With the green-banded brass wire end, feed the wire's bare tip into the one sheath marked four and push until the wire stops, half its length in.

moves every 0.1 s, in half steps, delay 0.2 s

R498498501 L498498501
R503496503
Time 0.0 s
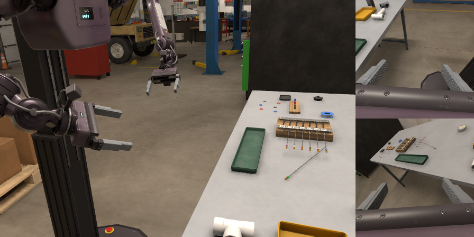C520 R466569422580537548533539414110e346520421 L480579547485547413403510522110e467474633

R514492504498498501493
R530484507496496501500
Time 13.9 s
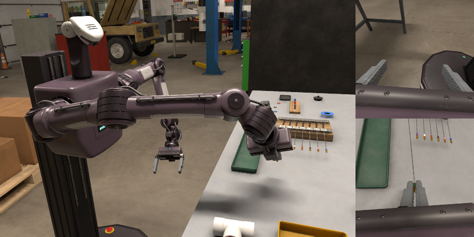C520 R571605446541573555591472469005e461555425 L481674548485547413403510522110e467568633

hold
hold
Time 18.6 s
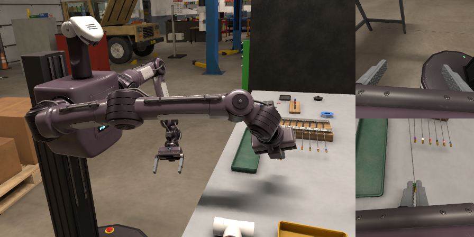C520 R575607451541573555591473469005e465558431 L480674547485547413403510522110e467568633

R496508506503500497500
R494510502506500498500
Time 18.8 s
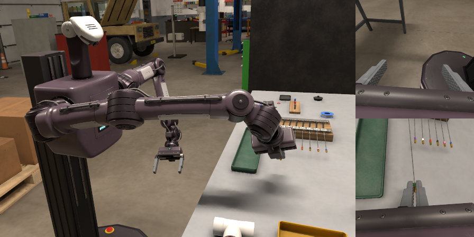C520 R575607451541573555591472469005e465559431 L481674548485547413403510522110e467568633

R496512501506500498500
R499512503506500498500
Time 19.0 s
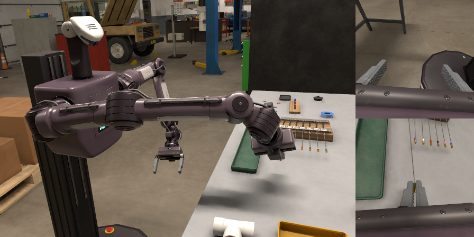C520 R575609452542572556591472468005e465559430 L480674548485547413403510522110e467568633

R497510503506500498500
R495508504
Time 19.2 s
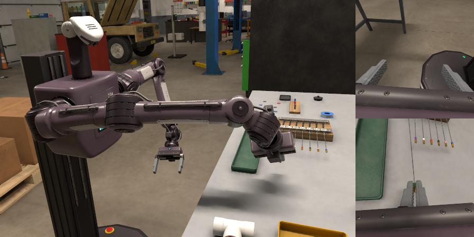C520 R575610452542570558591472468005e464560429 L480674547485547413403510522110e467568633

R494506502
R495504504502500499500
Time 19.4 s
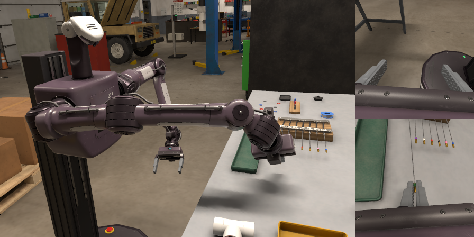C520 R576612453542569559590472467005e464562428 L481674548485547413403510522110e467568633

R495504504
R492502502
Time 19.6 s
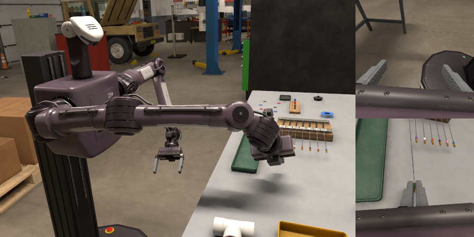C520 R575612453542569559590472467005e464562428 L480674548485547413403510522110e467568633

R492500502
hold
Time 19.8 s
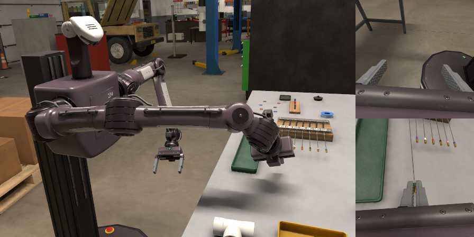C520 R575613453542568559590473467005e464562427 L481674548485547413403510522110e467568633

hold
hold
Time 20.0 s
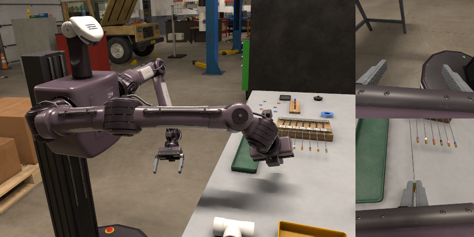C520 R575613454542568560590473467005e464562427 L480674547485547413403510522110e467568633

hold
R495500497
hold
R494498494
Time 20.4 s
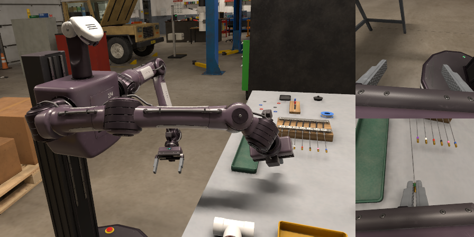C520 R575613454542568559590473467005e464562427 L481674548485547413403510522110e467568633

R493498490
R491496486
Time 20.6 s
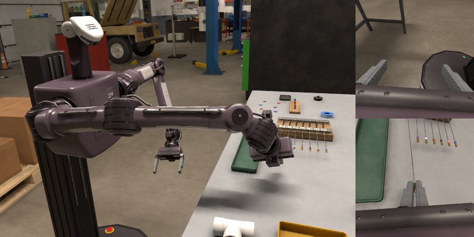C520 R575613453542568559590473467005e464562427 L480674548485547413403510522110e467568633

R491494484
R491488484498500501500
